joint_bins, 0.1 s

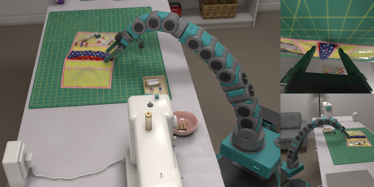R joints 74 10 -3 8 18 25 -14, 388 -641 920, 44 -55 -71, 78 62 0, 80. Torso joints 215. Camera 1549 587 1975, -59 -52 -61, -65 76 -2

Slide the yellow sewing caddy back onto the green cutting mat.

127 130 130 125 129 131 123 255 128
